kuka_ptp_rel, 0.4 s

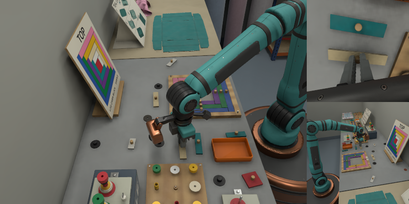R joints -30 5 109 0 66 9, 597 313 22, 0 0 -100, -37 93 0, 10. Camera 638 907 767, 7 -74 -67, -100 -3 -6

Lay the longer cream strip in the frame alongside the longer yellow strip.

PTP_REL {A1 2.96, A2 -3.83, A3 -2.19, A4 0.02, A5 5.99, A6 -2.97}
GRIP(0.4)
